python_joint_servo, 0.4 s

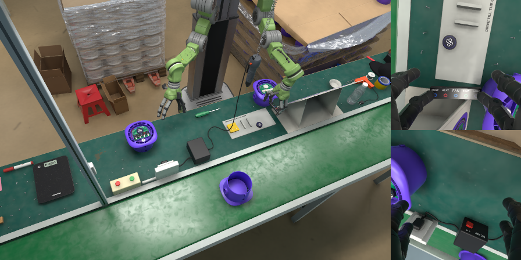R joints 45 -36 78 67 157 101 -4, 423 -494 134, 40 -20 -89, -25 91 -32, 126, tips 18 -74 147, 18 74 147, -18 74 147, -18 -74 147. L joints -11 4 64 38 54 -128 66, 565 64 129, 3 -16 -99, -99 -12 -1, 99, tips 18 57 146, 18 -58 146, -18 -40 147, -18 40 147. Torso joints 683. Base. Camera 1281 -817 1400, -47 27 -84, 38 92 8
right.servo_j([0.794, -0.624, 1.363, 1.169, 2.747, 1.755, -0.072])
right.gripper.move(0.126)
right.move_thumb(0.018, -0.074, 0.147)
right.move_index(0.018, 0.074, 0.147)
right.move_middle(-0.018, 0.074, 0.147)
right.move_ring(-0.018, -0.074, 0.147)
left.servo_j([-0.194, 0.069, 1.113, 0.661, 0.945, -2.226, 1.147])
left.gripper.move(0.099)
left.move_thumb(0.018, 0.057, 0.146)
left.move_index(0.018, -0.058, 0.146)
left.move_middle(-0.018, -0.040, 0.147)
left.move_ring(-0.018, 0.040, 0.147)
torso.move(0.683)
base.move(0.000, 0.000, 0.000)

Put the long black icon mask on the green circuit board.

right.servo_j([0.793, -0.627, 1.365, 1.161, 2.753, 1.742, -0.068])
left.servo_j([-0.192, -0.216, 1.369, 0.766, 0.946, -2.276, 1.622])
left.move_thumb(0.018, 0.057, 0.147)
left.move_index(0.018, -0.057, 0.146)
left.move_middle(-0.018, -0.020, 0.144)
left.move_ring(-0.018, 0.020, 0.144)
torso.move(0.686)
